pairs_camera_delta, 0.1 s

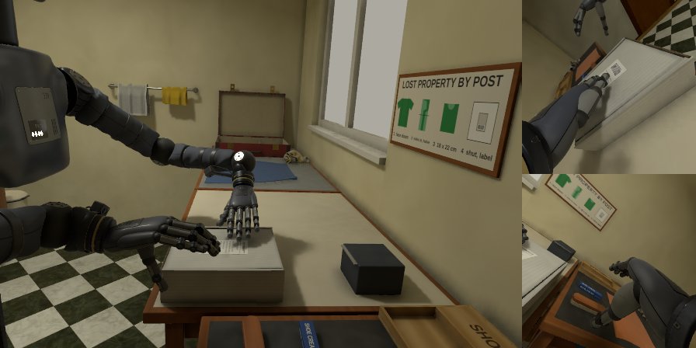R -127 157 586, 63 74 21, 77 -63 -10, 96, tips 15 -12 123, 21 106 124, 4 107 125, -13 107 122, -28 104 102. L -64 167 929, 1 100 7, -1 -7 100, 30, tips 56 -104 74, 27 -143 97, 4 -154 102, -17 -144 98, -39 -121 88. Base. Camera 442, 5 -97 -23

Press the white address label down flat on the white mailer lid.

R: position x=+0 y=+0 z=+0 thumb thumb_x=-1 thumb_y=-1 thumb_z=+0 index index_x=+0 index_y=+0 index_z=+0 middle middle_x=+0 middle_y=+0 middle_z=-1 ring ring_x=+0 ring_y=-1 ring_z=+0 little little_x=+0 little_y=+0 little_z=+0 | L: position x=+1 y=+5 z=+0 rotation rx=-0.5 ry=-1.0 rz=+1.9 grip=-1 thumb thumb_x=+0 thumb_y=+0 thumb_z=+0 index index_x=+0 index_y=+0 index_z=+0 middle middle_x=+0 middle_y=+1 middle_z=+1 ring ring_x=+0 ring_y=+0 ring_z=+0 little little_x=-1 little_y=-2 little_z=-2 | base forward=+0 left=+0 turn_left=+0.0
